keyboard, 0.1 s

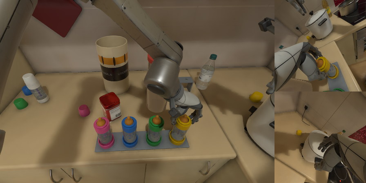R 430 263 301, 0 100 0, 100 0 10, 49, tips 13 18 134, 26 84 135, 7 84 135, -11 44 71. L 170 411 292, 0 100 0, -97 0 -25, 52, tips 13 -15 134, 27 -83 135, 7 -83 135, -11 -46 60. Base. Head 10 42. Camera 545, 0 67 74, 100 0 0

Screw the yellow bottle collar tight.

R> x1 L> a1 q5 index 0 -1 0 middle 1 -1 0
